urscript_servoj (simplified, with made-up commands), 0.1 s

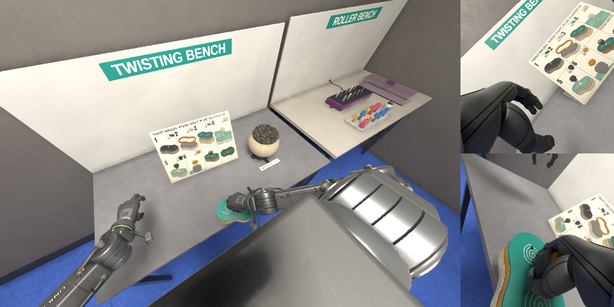R joints -5 61 -55 127 1 -42 45, 286 -173 123, 0 0 -100, 84 54 0, 21, tips 13 30 103, 18 64 105, 3 63 104, -11 67 102, -23 70 92. L joints 17 51 -59 115 -21 -42 69, 469 149 192, 43 -6 -90, -84 32 -43, 41, tips 12 -12 104, 20 -66 106, 5 -67 105, -8 -34 55, -18 -33 50. Torso joints 927. Base. Head -31 52. Camera 116 -41 790, 53 -32 -79, -52 -85 0
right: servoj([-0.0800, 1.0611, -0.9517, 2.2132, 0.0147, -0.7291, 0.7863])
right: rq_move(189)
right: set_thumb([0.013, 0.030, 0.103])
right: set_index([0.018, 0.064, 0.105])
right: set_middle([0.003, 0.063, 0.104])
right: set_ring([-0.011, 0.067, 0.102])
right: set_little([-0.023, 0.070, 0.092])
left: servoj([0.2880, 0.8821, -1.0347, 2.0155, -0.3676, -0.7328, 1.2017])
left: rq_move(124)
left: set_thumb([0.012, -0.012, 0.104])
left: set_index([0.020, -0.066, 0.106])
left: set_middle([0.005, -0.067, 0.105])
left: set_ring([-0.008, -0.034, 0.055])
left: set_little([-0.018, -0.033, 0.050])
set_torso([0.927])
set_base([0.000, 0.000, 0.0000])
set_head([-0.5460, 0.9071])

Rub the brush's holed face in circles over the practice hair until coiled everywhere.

right: servoj([-0.0827, 1.0633, -0.9503, 2.2172, 0.0111, -0.7301, 0.7887])
right: rq_move(238)
right: set_thumb([0.014, 0.058, 0.089])
right: set_index([0.018, 0.059, 0.106])
right: set_middle([0.004, 0.053, 0.101])
right: set_ring([-0.011, 0.066, 0.102])
left: servoj([0.2867, 0.8823, -1.0346, 2.0178, -0.3695, -0.7344, 1.2020])
left: set_little([-0.017, -0.033, 0.049])
set_base([0.000, -0.001, 0.0001])
set_head([-0.5449, 0.9070])
